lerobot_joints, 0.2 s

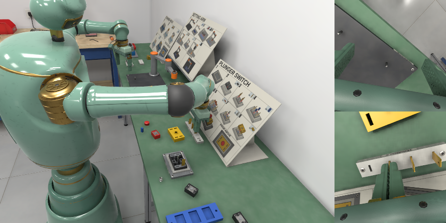R joints 105 28 -113 81 125 -85 80, 551 -169 937, 0 0 -100, 8 100 0, 1. L joints 132 87 -120 125 -123 113 -158, 358 401 1027, 1 0 -100, -38 93 0, 110. Torso joints 327. Base. Camera 130 -827 1537, 32 77 -56, 93 -36 4
{"right_j1.pos": 104.7, "right_j2.pos": 27.7, "right_j3.pos": -113.3, "right_j4.pos": 81.1, "right_j5.pos": 124.7, "right_j6.pos": -85.2, "right_j7.pos": 80.0, "right_grip.pos": 1, "left_j1.pos": 132.0, "left_j2.pos": 86.9, "left_j3.pos": -119.9, "left_j4.pos": 124.6, "left_j5.pos": -123.2, "left_j6.pos": 112.8, "left_j7.pos": -157.7, "left_grip.pos": 100, "t1.pos": 327.4, "forward.pos": 0.0, "left.pos": 0.0, "turn_left.pos": 0.0}

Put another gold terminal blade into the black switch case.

{"right_j1.pos": 107.6, "right_j2.pos": 29.0, "right_j3.pos": -112.9, "right_j4.pos": 83.2, "right_j5.pos": 127.2, "right_j6.pos": -87.7, "right_j7.pos": 81.2, "right_grip.pos": 0, "left_j1.pos": 132.0, "left_j2.pos": 87.0, "left_j3.pos": -119.9, "left_j4.pos": 124.7, "left_j5.pos": -123.3, "left_j6.pos": 112.9, "left_j7.pos": -157.7, "left_grip.pos": 100, "t1.pos": 327.5, "forward.pos": 0.0, "left.pos": 0.0, "turn_left.pos": 0.0}
